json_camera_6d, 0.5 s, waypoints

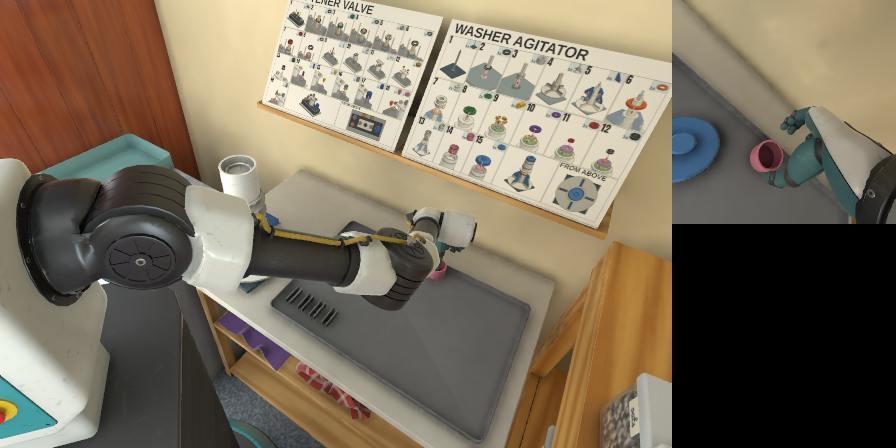R 285 85 1016, -4 73 68, 42 -61 68, 71, tips 15 4 125, 23 90 126, 6 90 125, -10 40 66, -22 39 60. Base. Camera 820, 3 -73 -68
{"arm": {"position": [0.285, 0.085, 1.016], "rotation": [-0.907, -0.315, 0.281, 0.420, -0.606, 0.676], "gripper": 0.071, "thumb": [0.015, 0.004, 0.125], "index": [0.023, 0.090, 0.126], "middle": [0.006, 0.090, 0.125], "ring": [-0.010, 0.040, 0.066], "little": [-0.022, 0.039, 0.060]}, "base": [0.000, 0.000, 0.000]}

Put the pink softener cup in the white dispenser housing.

{"arm": {"position": [0.284, 0.106, 1.036], "rotation": [-0.907, -0.310, 0.284, 0.419, -0.613, 0.670], "gripper": 0.071, "thumb": [0.015, 0.004, 0.125], "index": [0.023, 0.089, 0.126], "middle": [0.006, 0.090, 0.125], "ring": [-0.010, 0.040, 0.066], "little": [-0.021, 0.039, 0.060]}, "base": [0.000, 0.000, 0.000]}
